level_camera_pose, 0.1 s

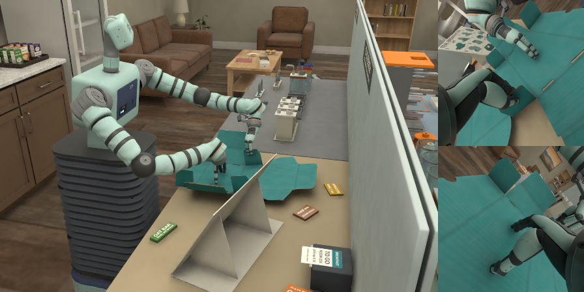R -3 865 1589, 2 100 3, 25 -3 97, 81, tips 13 -9 102, 18 89 104, 3 90 105. L 132 809 1702, 6 100 -1, 26 0 97, 0, tips 12 -33 104, 18 -42 106, 3 -43 104. Base. Camera 878, 0 41 91, 100 1 0
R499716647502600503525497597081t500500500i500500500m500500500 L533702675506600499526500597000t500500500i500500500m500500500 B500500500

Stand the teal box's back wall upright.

R499721646500600500526501596071t504503500i500499500m500479502 L529703676511599497526500597000t505471484i497522488m501507496
